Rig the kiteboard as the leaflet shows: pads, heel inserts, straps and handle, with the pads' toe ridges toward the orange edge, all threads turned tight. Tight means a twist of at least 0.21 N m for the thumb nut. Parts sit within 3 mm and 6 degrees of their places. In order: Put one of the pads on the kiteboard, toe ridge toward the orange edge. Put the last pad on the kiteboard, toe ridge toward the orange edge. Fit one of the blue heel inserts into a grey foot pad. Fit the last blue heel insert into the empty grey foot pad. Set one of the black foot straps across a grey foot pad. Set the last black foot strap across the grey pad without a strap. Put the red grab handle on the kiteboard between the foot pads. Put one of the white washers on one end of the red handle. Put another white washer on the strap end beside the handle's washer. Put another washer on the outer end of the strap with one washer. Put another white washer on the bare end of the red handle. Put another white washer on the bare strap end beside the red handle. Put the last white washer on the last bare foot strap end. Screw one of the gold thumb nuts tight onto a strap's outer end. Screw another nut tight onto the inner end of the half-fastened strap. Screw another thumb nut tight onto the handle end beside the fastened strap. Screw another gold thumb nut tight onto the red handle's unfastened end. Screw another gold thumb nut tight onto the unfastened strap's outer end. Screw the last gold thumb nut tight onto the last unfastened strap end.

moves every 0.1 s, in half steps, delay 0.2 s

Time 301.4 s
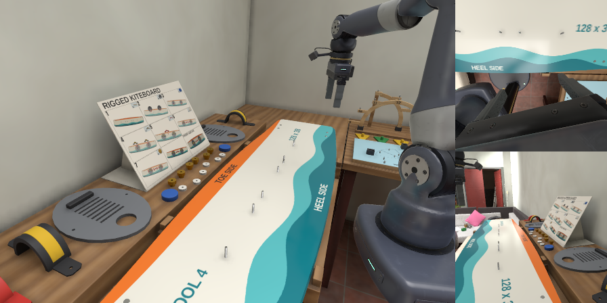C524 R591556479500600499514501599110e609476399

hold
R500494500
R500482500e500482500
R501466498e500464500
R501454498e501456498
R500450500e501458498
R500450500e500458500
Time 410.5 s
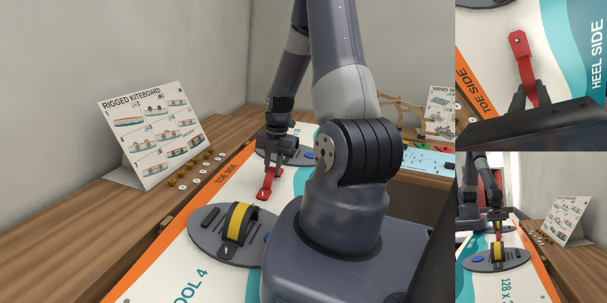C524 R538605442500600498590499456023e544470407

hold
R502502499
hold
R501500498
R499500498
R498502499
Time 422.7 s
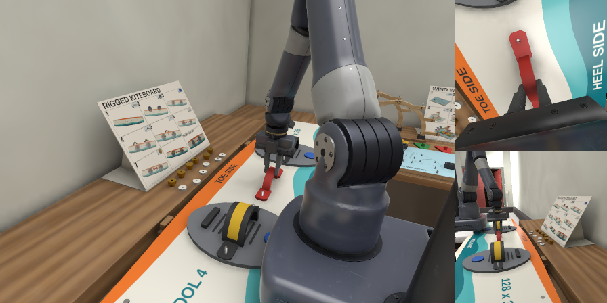C524 R538605442500600499591500458024e545470408

hold
R500502500
hold
R499502502
R499502504
R498500506
R498502508
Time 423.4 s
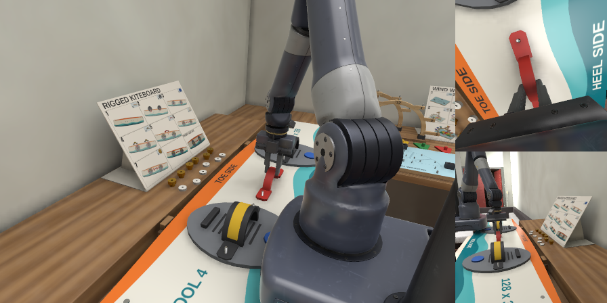C524 R538605442500600499591500457024e545470408

R500502508
R501500511
R502498509501502502500
R500496506
R499494504502504501500
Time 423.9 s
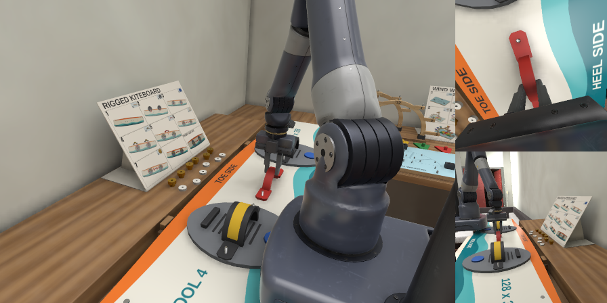C524 R538605442500600498590500457024e545470408

R498496501502502501500
R498500501502498501500
hold
R500502500
R500502500
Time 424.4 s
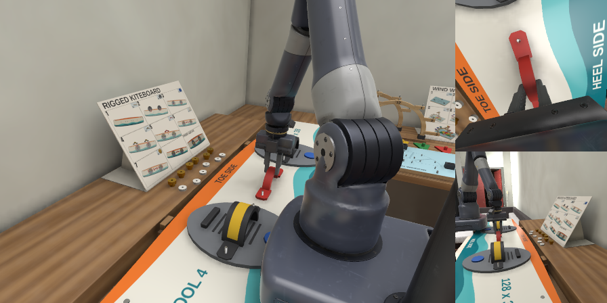C524 R538605442499600498590500457023e545470408

hold
R500502500
R500502500500502500500
hold
hold
hold
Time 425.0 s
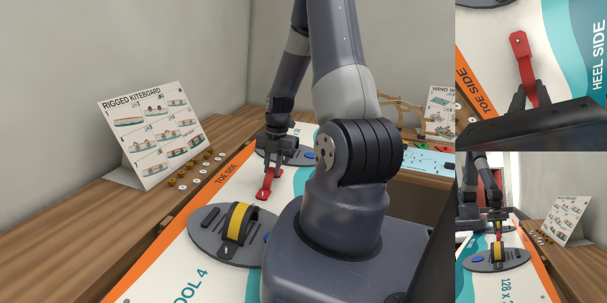C524 R538605442500600499590500457023e544470408

hold
R502502501
R503500503
R503502503
R505502505
hold
R505502503500500500500
R501500502500498500500
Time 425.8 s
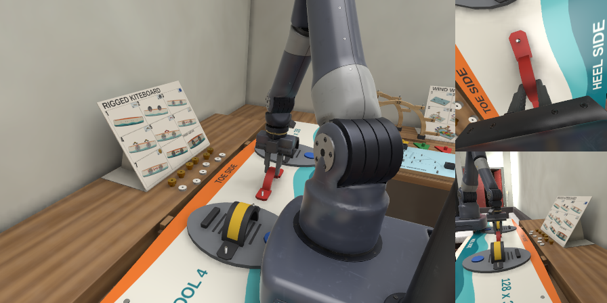C524 R538605442499600499590500457023e545470408

R500502500
R499502498
R497500497
R497500497499502502500
R499502498
R501502498500502500500
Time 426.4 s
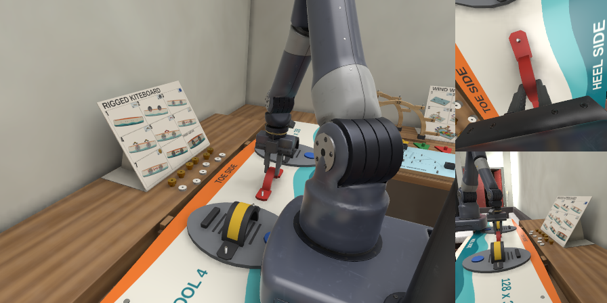C524 R538605442499600499590500457023e545470408

hold
R501502498500500500500
hold
hold
R500498500
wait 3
R501500498500500500513
hold
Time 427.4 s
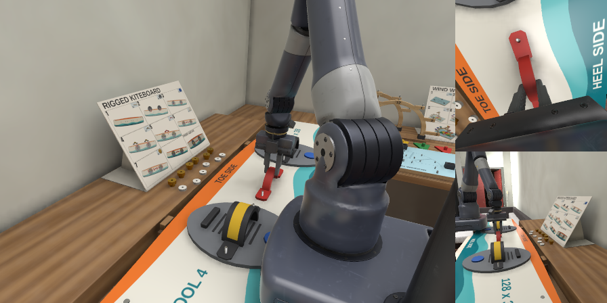C524 R538605442499600499590500457023e545470407

hold
hold
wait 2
R496478499500496500500
R489456503500492500500
R466450512500484500500
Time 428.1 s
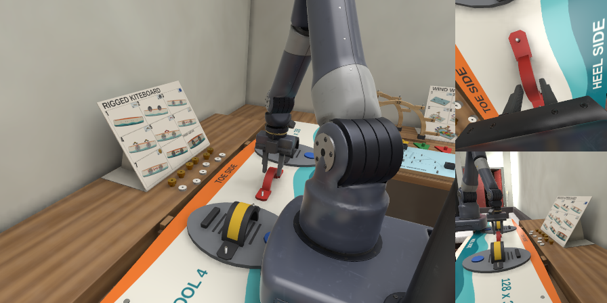C524 R538605442499600499590500457036e545470407

R438458523500476500505
R410478535500466500500
R394500541500460500500
R388518543499456502500
R388526541499456502500
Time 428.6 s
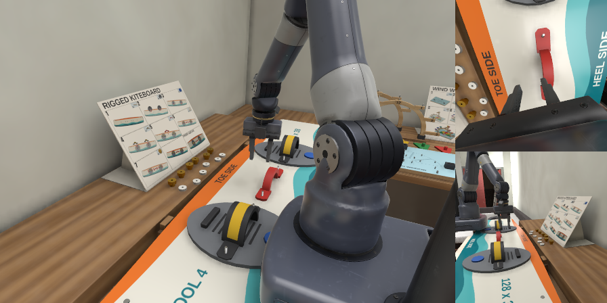C524 R525595447500600499597500475041e540467401

R393532538502458501500
R397536538502460501500
R409536534501466502500
R427532529501474502500
R449526520499484502500
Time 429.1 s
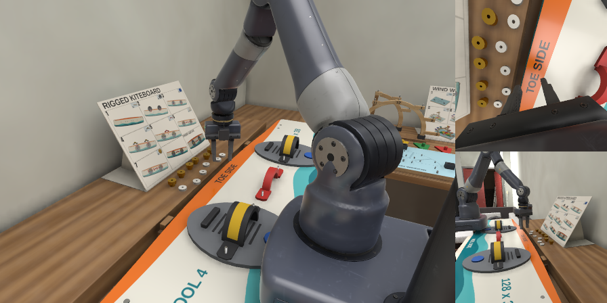C524 R496602457501600499599499514041e522479411

R465520514499490502500
R482514508
R493508502
hold
hold
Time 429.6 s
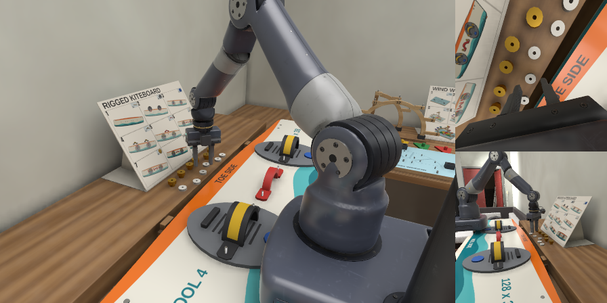C524 R482609462500600499596501529041e514488415

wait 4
R502498499
hold
hold
hold
R500510500
R500522500501500498500
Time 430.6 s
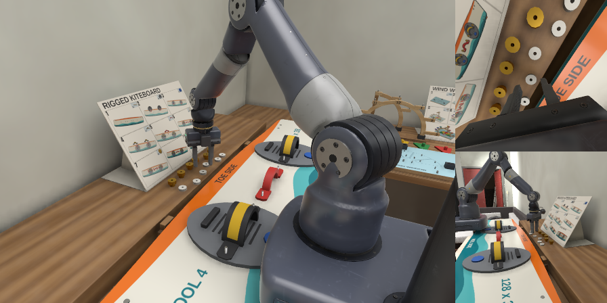C524 R482609462499600499596501529041e514488416

R502528501
R502526501
R502522501
R500516500
R500508500
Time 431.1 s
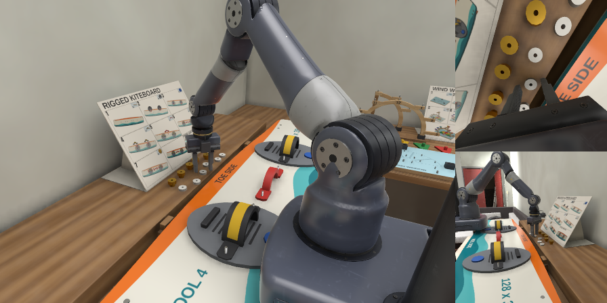C524 R482615463501600499596500529041e512492418

R501502498
hold
R501498498502500501460
hold
hold
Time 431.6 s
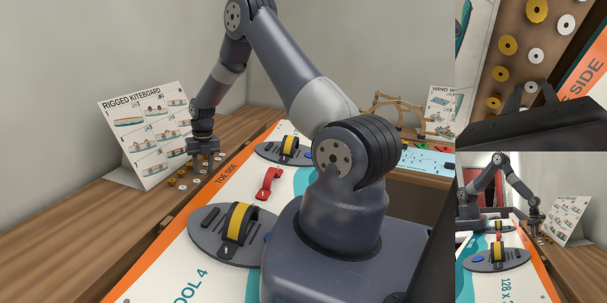C524 R482617463500600500596500529037e512493419

hold
hold
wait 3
R508482494
R519466484
R541460467500498500500
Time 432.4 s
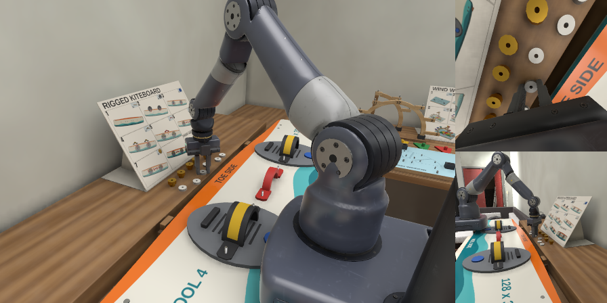C524 R482617463500600500596500529025e512492418

R561464450500496500500
R576470437500496500500
R586476429498496499500
R589480426498496499500
R587484427500496500500
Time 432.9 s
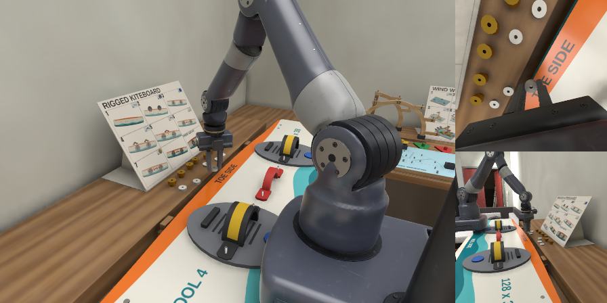C524 R497608451500600500595500531025e522477409

R584488429
R582490432499496498500
R570494444
R558498453500498500500
R542502465
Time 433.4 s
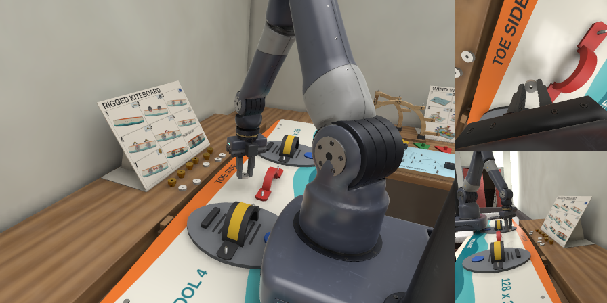C524 R520604432500600500594500535025e534468401

R529502476
R516504488
R506504493
hold
hold
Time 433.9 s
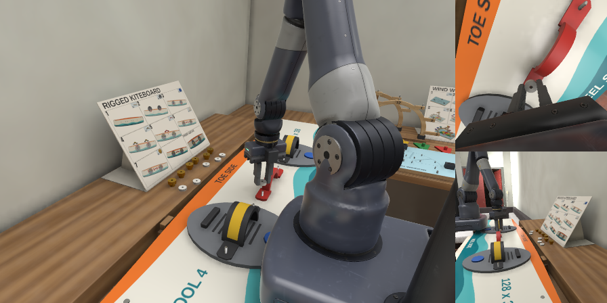C524 R528604426500600500594500535025e538466400

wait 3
R499500502
hold
R500500500
hold
hold
R501500498
R500502492
R501504490
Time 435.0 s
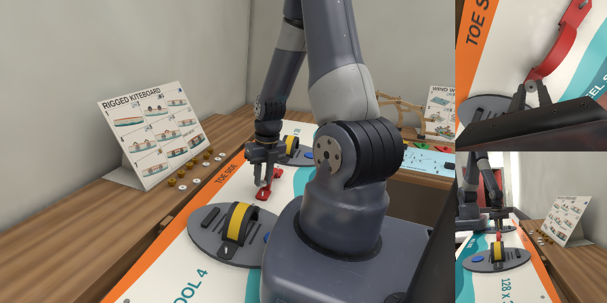C524 R528605426500600500594500535025e538466400

R501504490
R501504488
R501504490
R500506492
R500508494
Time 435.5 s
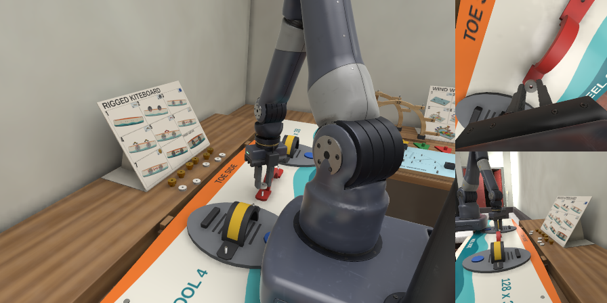C524 R529606423500600500594500535025e537466400

R501510496
R501510498
R500510500
R500510500
R500512500
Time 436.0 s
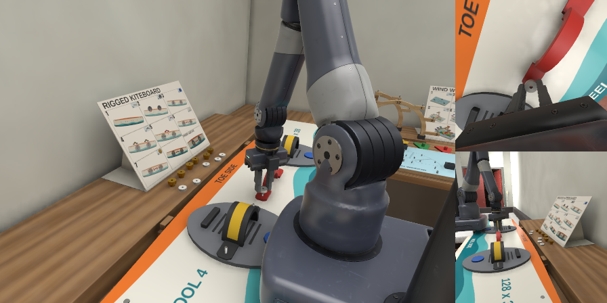C524 R529608422500600500594500535025e536468402

R500512500
R500510500
R502510501
R502508501
hold
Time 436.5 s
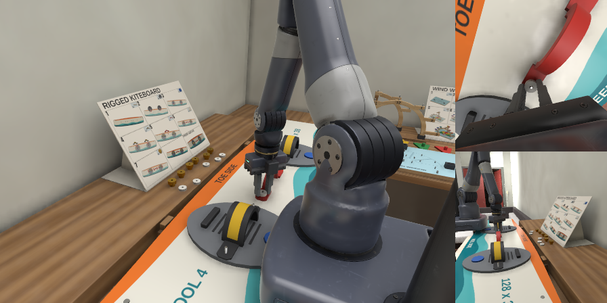C524 R529611422500600500594500535025e535470405

hold
R501500498500500500510
R501500498500500500508
hold
R500500500
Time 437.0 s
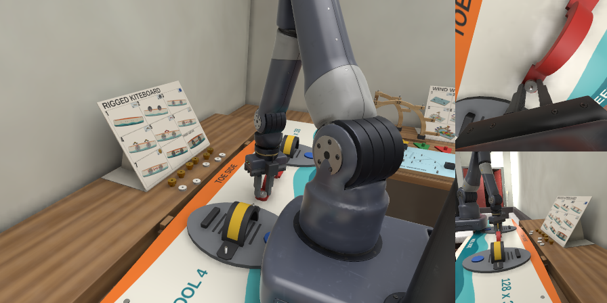C524 R529612422500600500594500535030e535471406

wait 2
R496480501
R486462505500498500500
R463456517500494500500
R438462532500492500508
R417476543500492500500
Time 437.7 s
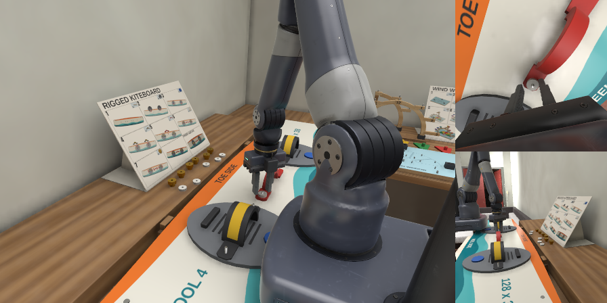C524 R526607423500600500593500536033e535467400

R403488549500490500500
R398500552498488499500
R400506551498488499500
R405510548499490502500
R412512543501490502500
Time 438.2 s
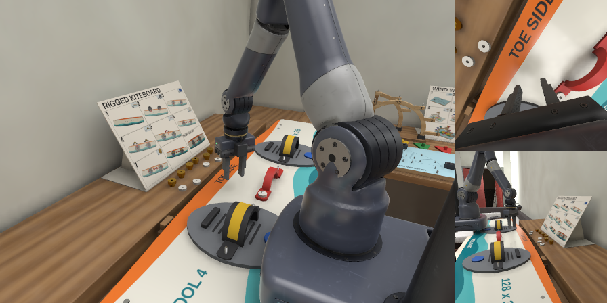C524 R502603435501600499589500545041e523472402

R422514538502492501500
R439514530500494500500
R457514524499496502500
R471512517
R486508507
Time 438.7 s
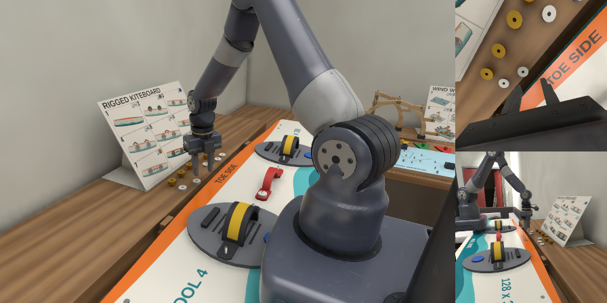C524 R482607444501600499586499551041e513480406

R496504501
R500500500
hold
hold
hold
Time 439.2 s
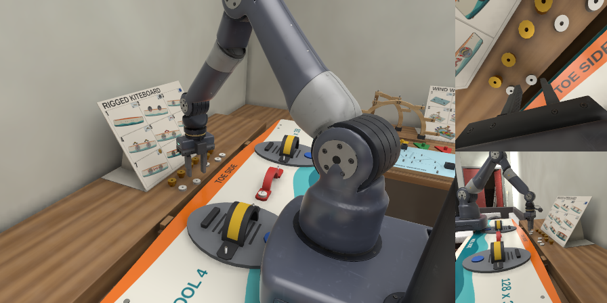C524 R478609447500600499586500552041e510483408

hold
hold
R502498499
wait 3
R502510501
R502522501
R500528500
R500528500
R501522498
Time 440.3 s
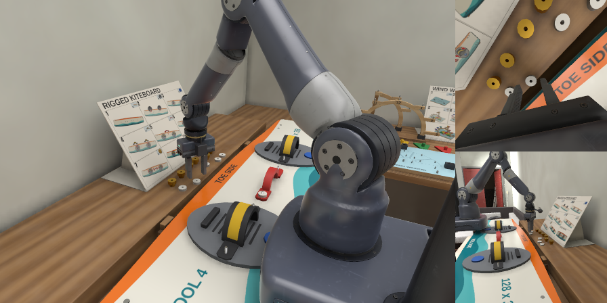C524 R478611447500600499586500552041e510484409

R502518499
hold
hold
R500498500500498500460
hold
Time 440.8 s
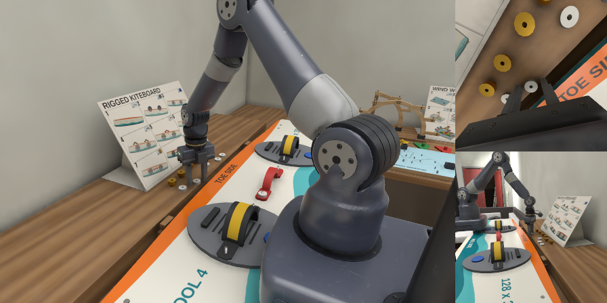C524 R478617447500600499586500552041e508488411

R502500499500500500500
hold
hold
hold
R506482493
